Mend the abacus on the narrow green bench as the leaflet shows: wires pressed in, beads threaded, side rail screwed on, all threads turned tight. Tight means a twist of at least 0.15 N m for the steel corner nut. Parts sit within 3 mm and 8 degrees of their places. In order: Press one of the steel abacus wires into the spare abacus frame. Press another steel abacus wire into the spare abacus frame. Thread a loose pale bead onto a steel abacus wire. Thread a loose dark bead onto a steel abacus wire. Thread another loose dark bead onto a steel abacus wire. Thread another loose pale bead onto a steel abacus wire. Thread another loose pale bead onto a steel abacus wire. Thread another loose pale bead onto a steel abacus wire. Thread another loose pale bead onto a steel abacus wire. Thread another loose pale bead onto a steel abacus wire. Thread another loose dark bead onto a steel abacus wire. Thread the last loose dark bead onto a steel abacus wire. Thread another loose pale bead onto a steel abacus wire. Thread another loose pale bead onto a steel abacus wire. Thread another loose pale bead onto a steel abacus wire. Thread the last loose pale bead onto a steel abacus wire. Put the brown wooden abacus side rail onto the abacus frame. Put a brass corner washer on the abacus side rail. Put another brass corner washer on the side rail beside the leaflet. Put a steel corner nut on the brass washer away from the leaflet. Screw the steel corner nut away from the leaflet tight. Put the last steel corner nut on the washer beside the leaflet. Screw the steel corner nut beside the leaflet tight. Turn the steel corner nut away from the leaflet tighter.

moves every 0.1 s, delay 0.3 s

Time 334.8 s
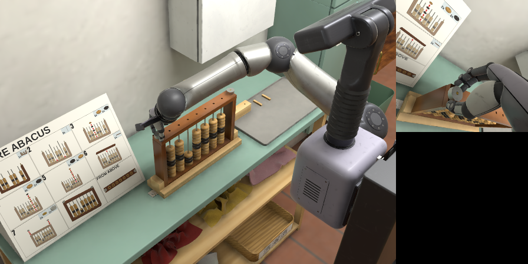C542 R476717494500600500464500593027t512520604i520560605m505559605r492534550e553658502

R501499500500451500500
R501500501500438500500e530504549
R501499500500434500500
R500499500500434500500e525525547
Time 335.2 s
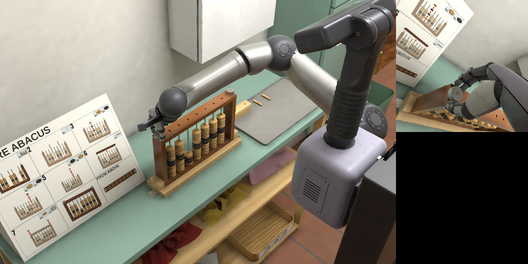C542 R476717494500600500448500585028t512519604i520560605m505560605r492534555e558658508

R500499499500434500500
R500499500499436500500
R499499501499438501500e499548523
R498499500499438501500
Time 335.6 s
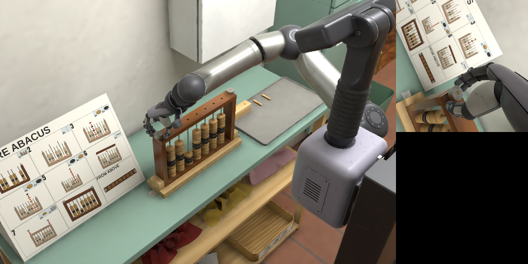C542 R476717495501600501401501512029t512519604i520560605m505560605r492534555e567664525

R499500500500436500500t500502500i499497500m500498500
R499500499500435500500t500505500i499495500m500496500
R499500498499436500500i500495500m500496500e460523464
R500500498499451501500t500504500i500499500m500496500
